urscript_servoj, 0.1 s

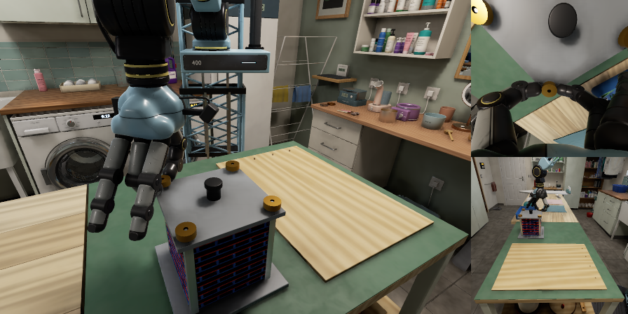R joints 9 51 5 83 -5 46 15, 831 -82 174, -1 0 -100, 96 -30 0, 24, tips 0 -25 158, 30 123 158, 0 22 160, -30 124 158. Torso joints 702. Base. Camera 1213 17 413, -89 7 -44, 7 100 1
servoj([0.1547, 0.8956, 0.0794, 1.4481, -0.0910, 0.8061, 0.2592])
rq_move(215)
set_thumb([0.000, -0.025, 0.158])
set_index([0.030, 0.123, 0.158])
set_middle([0.000, 0.022, 0.160])
set_ring([-0.030, 0.124, 0.158])
set_torso([0.702])
set_base([0.000, 0.000, 0.0000])

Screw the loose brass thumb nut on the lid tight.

servoj([0.1467, 0.8938, 0.0658, 1.4509, -0.0762, 0.8041, 0.3009])
rq_move(242)
set_thumb([0.000, -0.021, 0.155])
set_index([0.030, 0.115, 0.164])
set_middle([0.000, 0.013, 0.156])
set_ring([-0.030, 0.117, 0.163])
set_base([0.000, 0.000, -0.0001])
